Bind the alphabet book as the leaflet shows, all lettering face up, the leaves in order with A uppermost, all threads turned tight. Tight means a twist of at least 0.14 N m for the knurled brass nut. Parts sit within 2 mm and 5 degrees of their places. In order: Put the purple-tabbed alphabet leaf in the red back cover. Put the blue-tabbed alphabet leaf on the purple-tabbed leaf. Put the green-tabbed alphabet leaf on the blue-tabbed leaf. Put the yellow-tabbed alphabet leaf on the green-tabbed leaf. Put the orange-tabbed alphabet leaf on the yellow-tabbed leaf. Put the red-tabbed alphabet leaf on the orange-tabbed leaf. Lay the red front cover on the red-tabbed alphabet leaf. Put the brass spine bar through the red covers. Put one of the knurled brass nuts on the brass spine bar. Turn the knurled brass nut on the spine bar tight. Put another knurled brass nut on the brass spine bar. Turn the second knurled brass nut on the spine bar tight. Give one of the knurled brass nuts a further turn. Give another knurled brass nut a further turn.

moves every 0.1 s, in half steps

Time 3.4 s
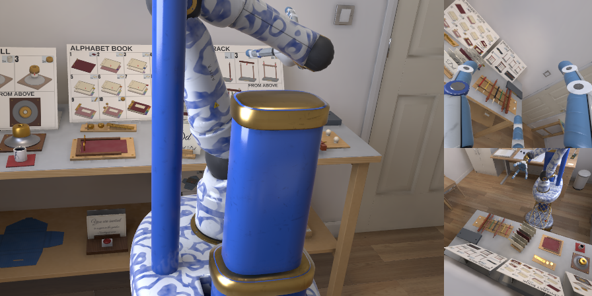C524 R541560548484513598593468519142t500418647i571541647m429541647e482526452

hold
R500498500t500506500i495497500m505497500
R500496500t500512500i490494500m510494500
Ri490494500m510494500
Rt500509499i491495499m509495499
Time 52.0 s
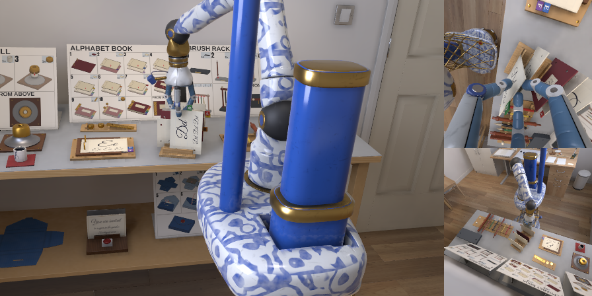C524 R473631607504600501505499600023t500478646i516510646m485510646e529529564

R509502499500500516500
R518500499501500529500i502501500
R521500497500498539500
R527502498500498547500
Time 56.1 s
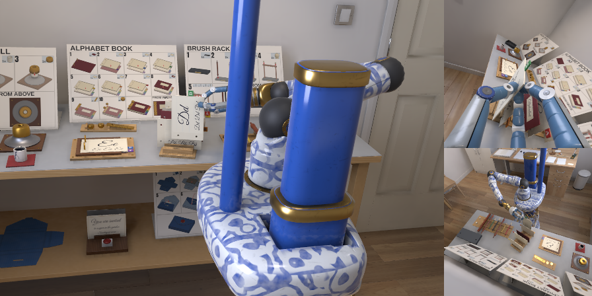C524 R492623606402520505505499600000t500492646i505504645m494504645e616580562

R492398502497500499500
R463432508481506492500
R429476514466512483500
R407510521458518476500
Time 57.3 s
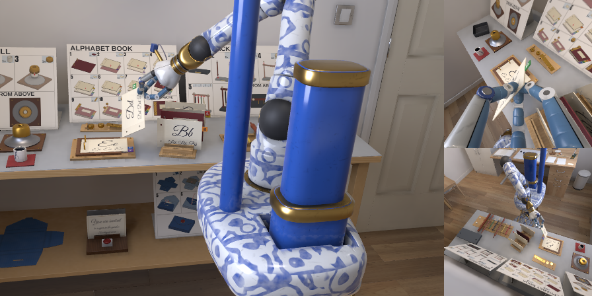C524 R442617606429566526566550556000t500492646i505504645m494505645e552530567

R434484453476554496500
R446484449478554499500e426478439
R455490445477556500500e446492465
R463492443479556503500e456498477
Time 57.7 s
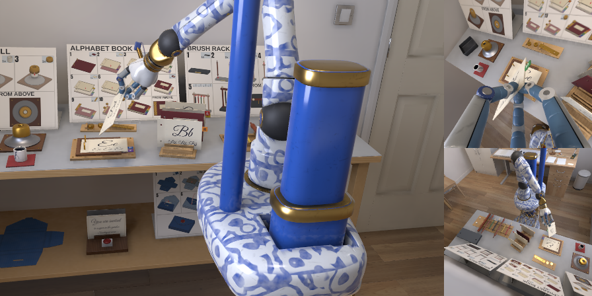C524 R431615595443572539581556516000t500492646i505504645m494505645e534524553

R472496445483556506500e459504490
R481500453487556510500
R488504461491556512500
R493508469497556514500
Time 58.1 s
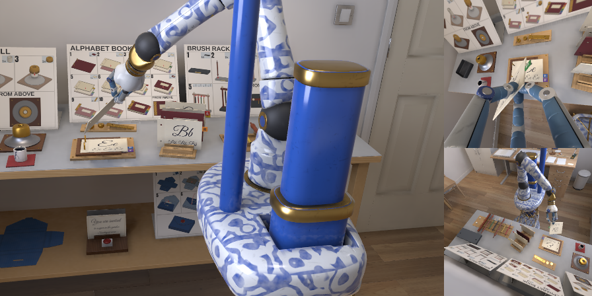C524 R428615587455573552577561482000t500492646i505504645m494505645e525525552

R498512480501556518500
R499518494508554521500
R500524504514552524500
R500534519524546525500
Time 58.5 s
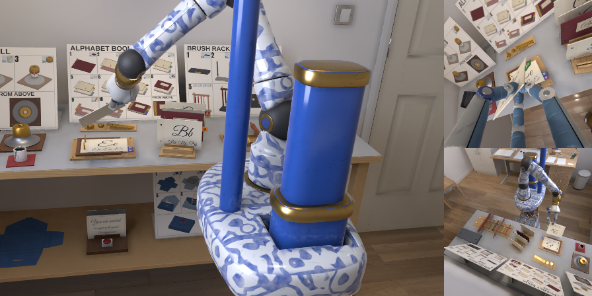C524 R429619586471562573552574457000t500492646i505504645m494505645e512530553

R499540529534538529500
R496550540542526531500
R493560544548512529500
R492570542551494523500
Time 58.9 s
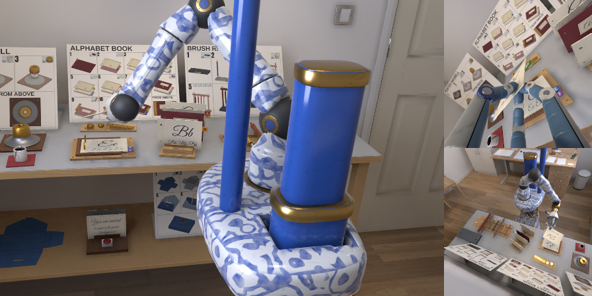C524 R428628594475536590530591472000t500492646i505504645m494505645e493544557

R494576536550480517500
R497578525537478511500
R499578514525482506500
R501562509513488502500
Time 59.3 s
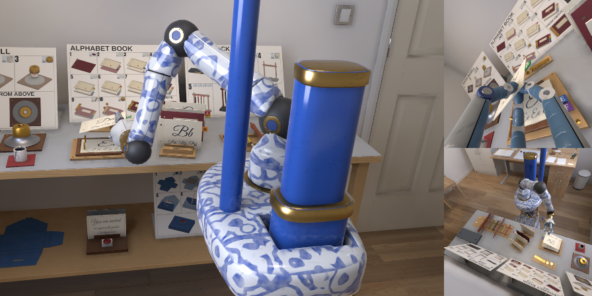C524 R427645600461506592523597504000t500492646i505504645m495505645e478564561

R500542504
R501524502
R502512499
R501504502
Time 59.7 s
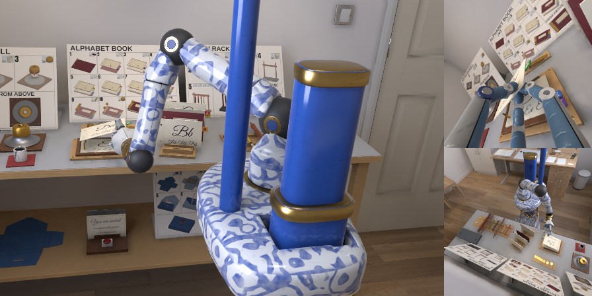C524 R427649600460505591524597505000t500492646i505504645m495505645e475570562

R501500502
hold
hold
R502510496501502502500
R503518493503502505500
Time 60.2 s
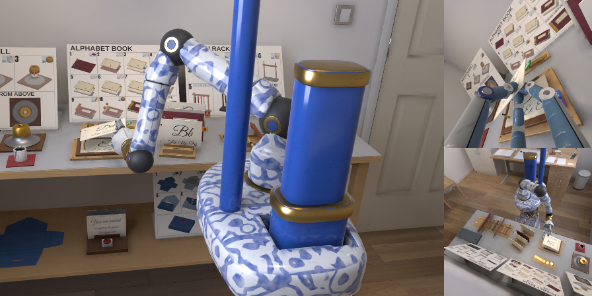C524 R427650600460505592523597505000t500492646i505504645m495505645e475571562

R501516495
R501510497
R502508499
R500508500
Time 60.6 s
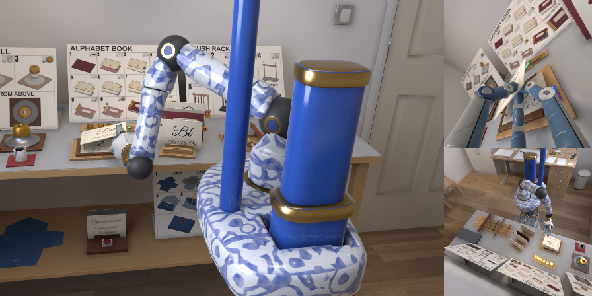C524 R427653599460503592522597506000t500492646i505504645m495505645e473575562

R500508500
R500508500
R500510500
R500514500
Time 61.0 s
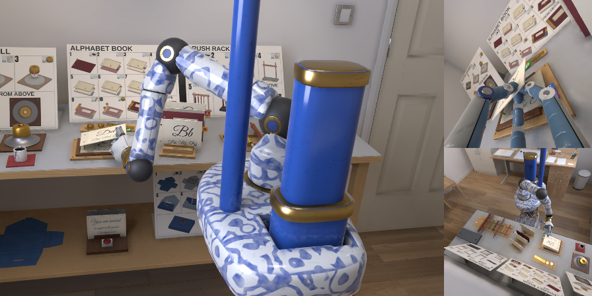C524 R427655599460503592521597506000t500492646i505504645m494505645e472577562

R500512500
R500508500
hold
hold
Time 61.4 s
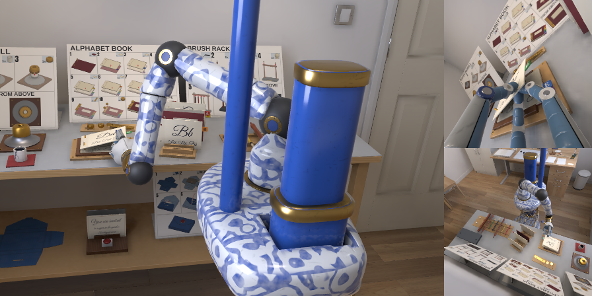C524 R427657599460503592522597506000t500492646i505504645m494505645e472578562

hold
Rt500512494i486491490m514491491
Rt500500499i499500500m501500500
Rt500499500i501500500m499500500
Rt500499500i501501500m499501500
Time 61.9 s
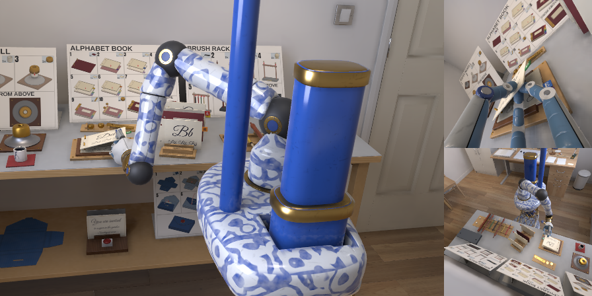C524 R427657599460503592522597506002t500490646i506505646m493505646e472578562

Rt500499499i501501499m499501499
R500500500499500498500t500498499i502501499m498501499
R501502502492500495500t500493499i507503500m494502500
R504504502483500491500t500493501i508503501m494502501
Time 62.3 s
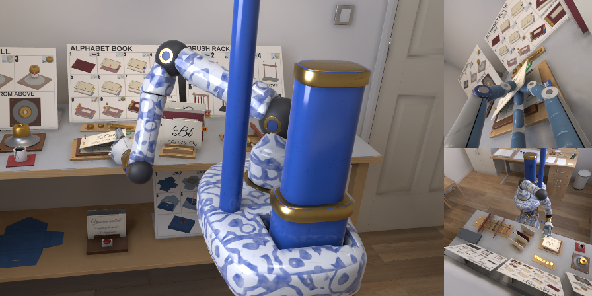C524 R427657599460506592523597504008t500487645i508507645m491507645e472577562

R506506506477500488500t500495501m494502501
R506510506473500486500
R507510503473500486500m498501501
R508508498474498488500i501500500
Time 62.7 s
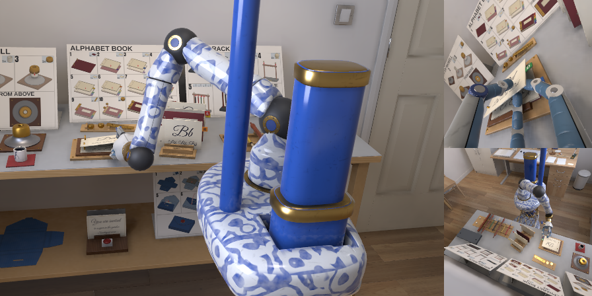C524 R428660600462526589531594486018t500482646i515509647m486506645e478569566

R511506484483498491500m499503501
R515502475m498505501
R511500475499500498500m498505501
R507500484m499502501
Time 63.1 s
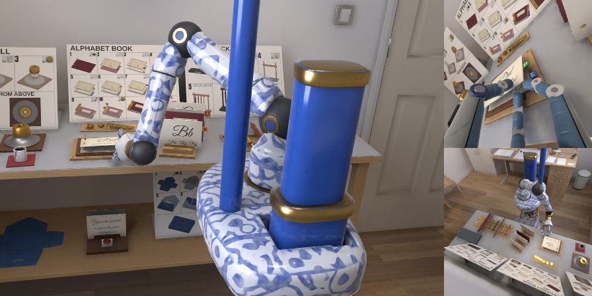C524 R430661596462534586535591480020t500482647i515509647m485509646e480566566

R504500491m500499500
R505498492497500499500m500499500
R504492491491500496500
R505482492484500493500
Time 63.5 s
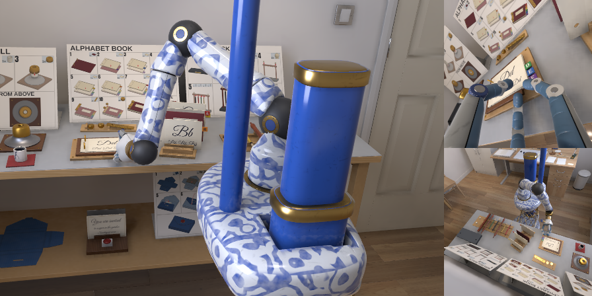C524 R431660594463537585536590477020t500482647i515509647m484509647e481564566

R504454495482500490500
R504426502483500487500
R514418520480492475500
R525424538479482461500
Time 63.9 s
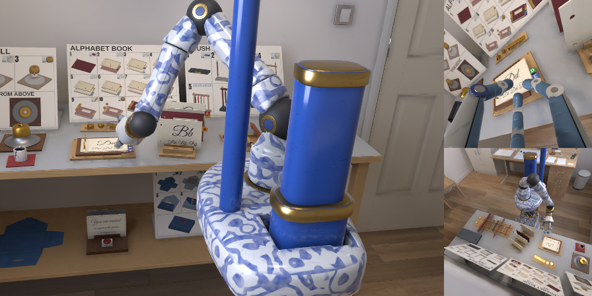C524 R433648594466552578547582466020t500482647i515509647m484509647e495547564

R539432554478470460500
R549438559477462462500
R563442567481456469500
R569446573485450479500
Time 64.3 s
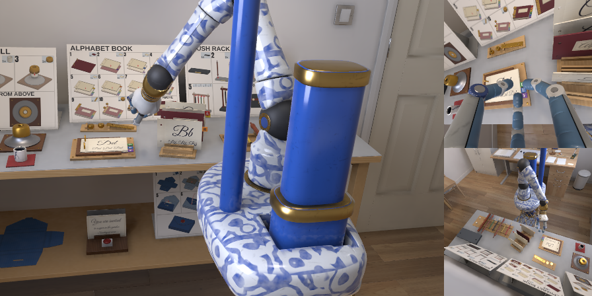C524 R443635606464572560575560472020t500482647i515509647m484509647e519529558

R576454576493448488500
R579462574499448494500
R570478558502458496500e560492503
R555486544504468500500e560502527
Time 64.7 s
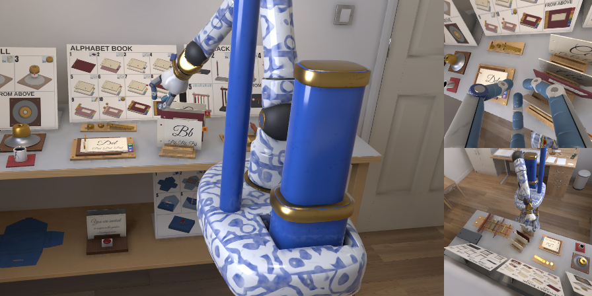C524 R458627619450575543583555500020t500482647i515509647m484509647e534524553

R547490539505472501500e553506526
R547490539508472502500e547506523
R564494548514462503500e562514533
R581496557517452506500e578524544
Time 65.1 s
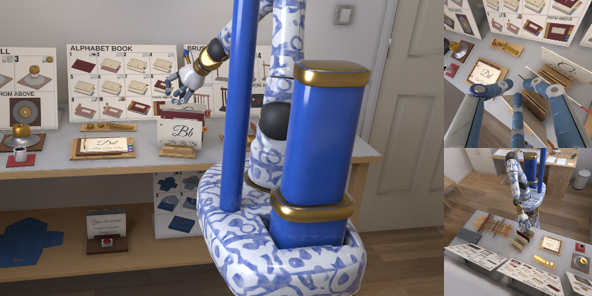C524 R469624628440572536580555523020t500482647i515509647m484509647e546526559

R589498559522450510500e586534551
R584504555527450514500e589544554
R579508550532452518500e591556558
R573510547533456520500e591564555
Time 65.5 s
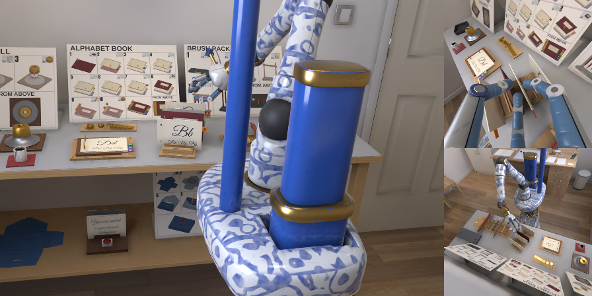C524 R487624639423559524560553560020t500482647i515509647m484509647e564534570

R568512543534460522500
R561516540538462524500
R558520538540466527500
R554522535542470526500
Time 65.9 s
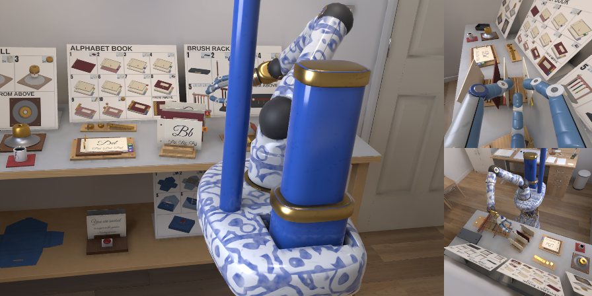C524 R500627648409540515531539586020t500482647i515509647m484509647e582552580

R549524536543474528500
R546530533545476529500
R540538532546480531500
R532542530545486529500
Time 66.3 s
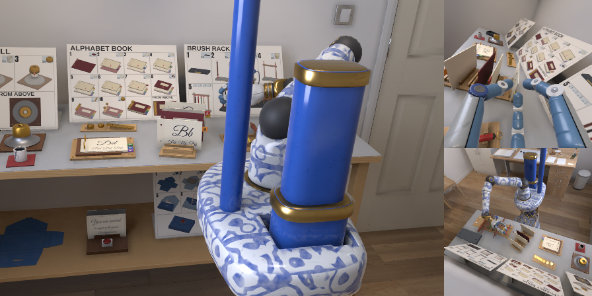C524 R510632655402517507509511599020t500482647i515509647m484509647e594575587

R500550523534492522500
R468556512520496514500
R459544506509498507500
R469526502
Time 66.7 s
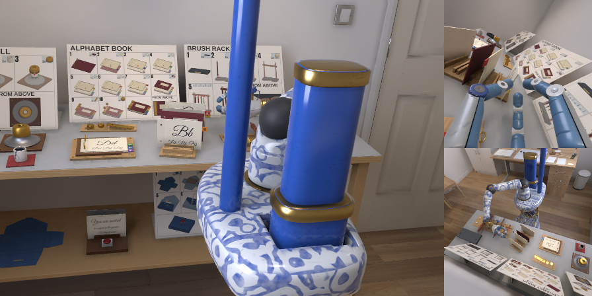C524 R507643658400504505504494600020t500482647i515509647m484509647e593593593

R484512500
R491506501
hold
hold
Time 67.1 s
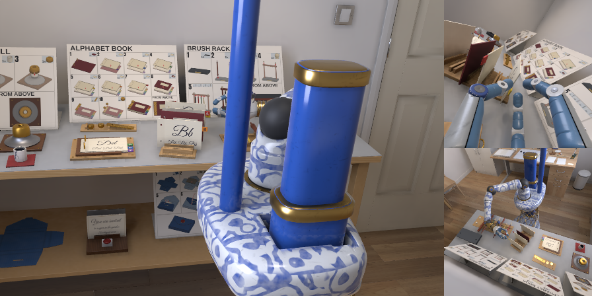C524 R505644658400504505505494600020t500482647i515509647m484509647e592595594

hold
R486502499
R469502500t500503500i498498500m503499500
R460502499t500505500i496497500m505497500
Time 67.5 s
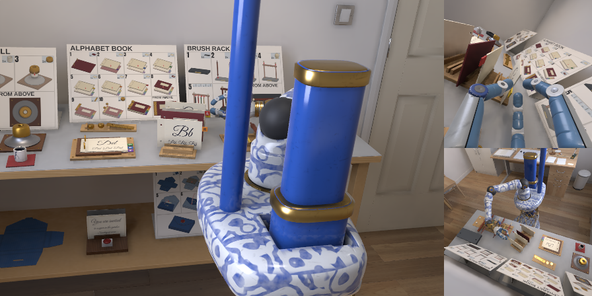C524 R501645659400504505505495600020t500482646i515509647m484509647e591595595

R458502500
R463502501t500505500i496498500m505497500
R471502501t500505500i495498500m505497500
R483500499t500505500i495498500m505497500
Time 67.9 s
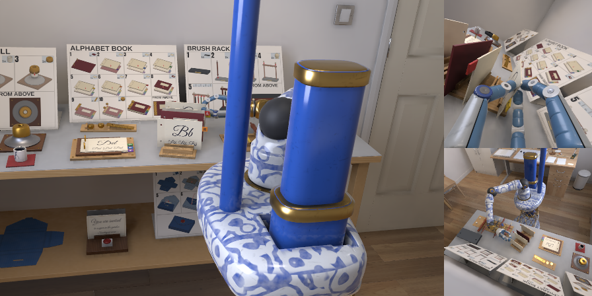C524 R494645659400504505505495600008t500488647i511506647m490506647e587596597

R495500499500502500500t500505500i495497500m505497500
Rt500499500i495497500m506496499
Rt500506497i494495496m508495495
Rt500515491i483489487m518489486
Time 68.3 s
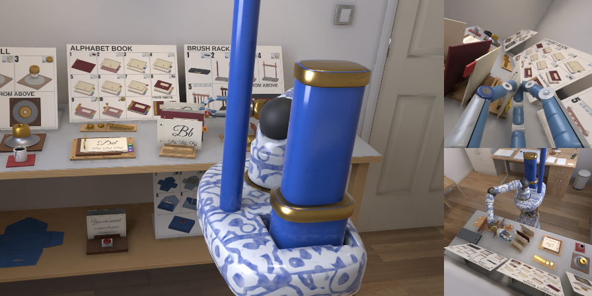C524 R493645659400504506505495600002t500489647i507504648m493504648e588596597

Rt500525484i474485477m526484477
Rt500525483i473484476m527483475
R503498501t500524485
R519494500501500497500
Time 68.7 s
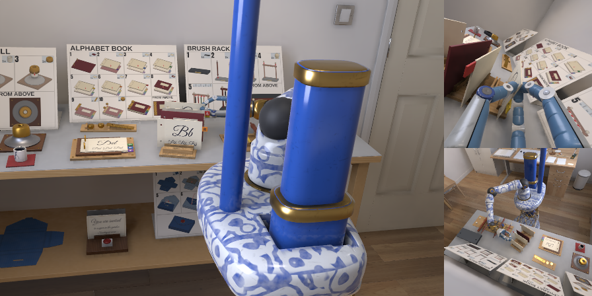C524 R493645659400504506505495600000t500491646i505504645m495504646e588596597

R537486499500500493500
R545470497498500480500
R540458497497502467500
R522446501498502457500
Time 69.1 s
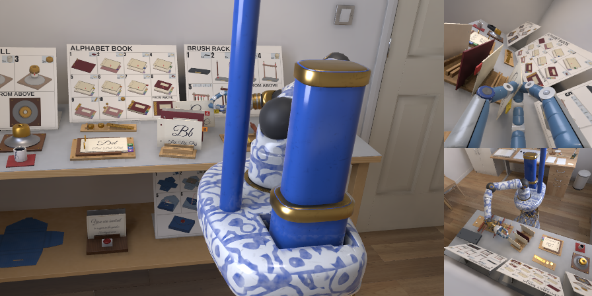C524 R501640658402518506505495600000t500491646i505504645m495504646e590582593

R501444502496502451500
R483446503494502448500
R476452503493502446500
R471458506496500446500
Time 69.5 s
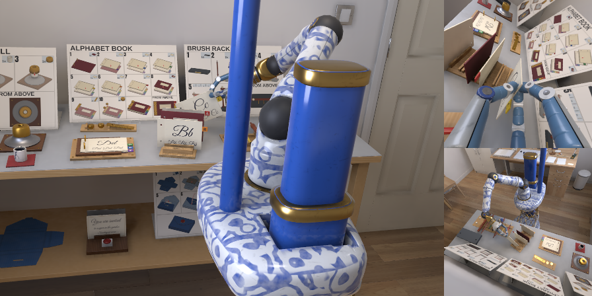C524 R500631659413548506505497600000t500491646i505504645m495504646e575556588

R466462506496500446500
R459470506498502445500
R454478504498502445500
R448488503498502445500
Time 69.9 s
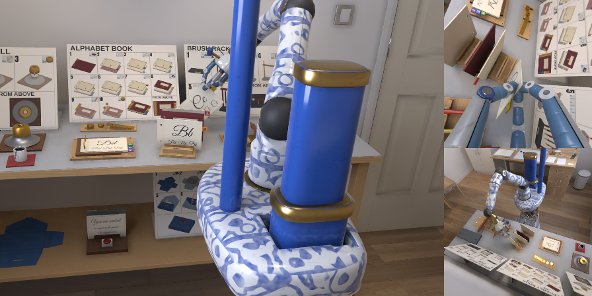C524 R493625660438578504505499600000t500491646i505504645m495504646e552544585

R446496504498500445500
R446506504499500444500
R448514503499502444500
R454522502500502449500
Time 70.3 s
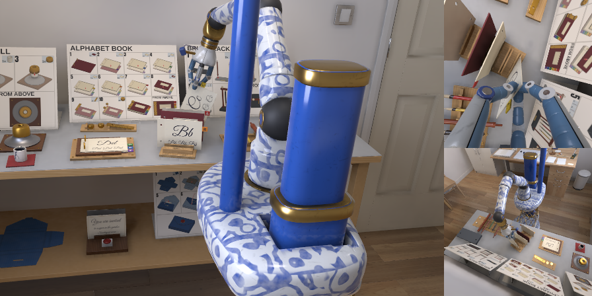C524 R483625660472596502505499600000t500491646i505504645m495504646e529547587

R462524502499500456500
R471524501499500468500
R479520501500500477500
R490512499
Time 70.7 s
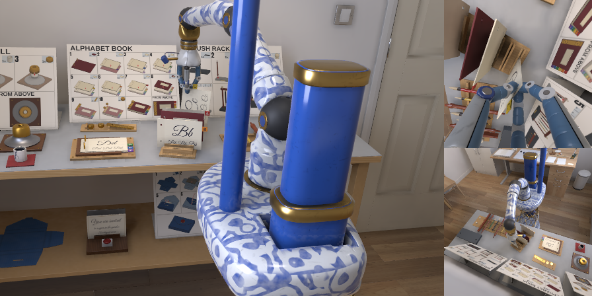C524 R476630661500600501505499600000t500491646i505504645m495504646e515556589

R496506500500500493500t500518489i479488484m521487483
R500502500t500506497i492495495m508495495
Rt500499500i501500500m499500500
Rt500499500i501500500m499500500
